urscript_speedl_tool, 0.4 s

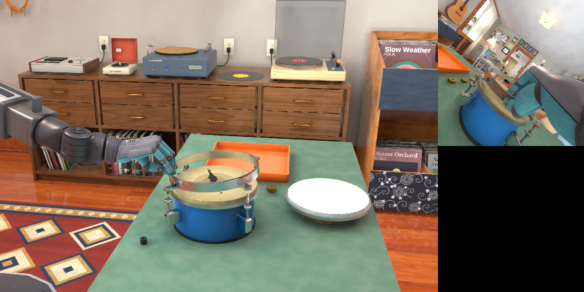R -120 452 1054, 66 75 7, 75 -66 8, 1, tips 17 39 120, 21 58 122, 5 52 122, -11 53 118, -27 56 107. Base. Camera 592, 0 35 94, 100 0 0

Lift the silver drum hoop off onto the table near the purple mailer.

speedl(in_tool([0.000, 0.035, -0.039, 0.00, 0.00, 0.00]), a=5)
rq_move(255)
set_thumb([0.000, 0.000, 0.000])
set_index([0.000, 0.000, 0.000])
set_middle([0.000, 0.000, 0.000])
set_ring([0.000, 0.000, 0.000])
set_little([0.000, 0.000, 0.000])
set_base([0.000, 0.000, 0.000])
